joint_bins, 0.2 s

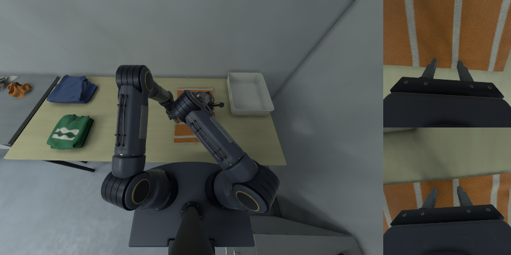R joints -42 89 -58 80 37 45 86, 528 -144 33, -1 -31 -95, -100 2 0, 50. L joints -13 67 -18 85 16 32 -99, 524 99 34, -1 -21 -98, -100 2 0, 51. Torso joints 578. Base. Head 0 62. Camera 39 1 813, 47 0 -88, 0 -100 0

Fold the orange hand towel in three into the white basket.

131 132 130 127 129 124 128 116 130 133 130 127 128 124 127 119 128 128 128 128 128 128
